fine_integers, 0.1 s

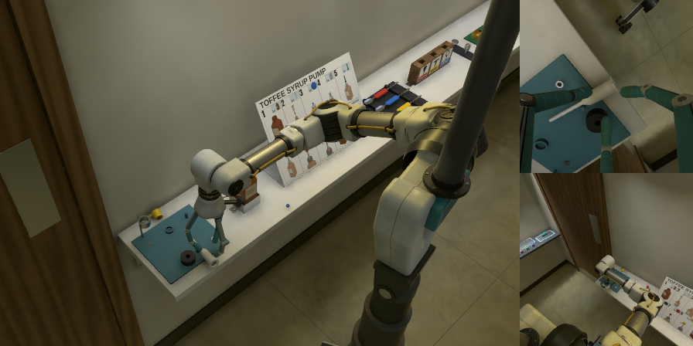R 499 126 69, -4 12 -99, -25 96 13, 45, tips 0 -29 200, 25 14 200, -25 14 199. Base. Camera -192 815 1410, 41 -55 -73, -79 -61 1
49944,12631,6904,3908,-30814,-1980,4450,0,-2878,19972,2455,1425,19953,-2489,1445,19947,0,0,0

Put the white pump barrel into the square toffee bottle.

49905,12612,6594,4018,-30842,-1914,4471,0,-2916,19968,2464,1441,19963,-2452,1481,19966,-7,-14,1
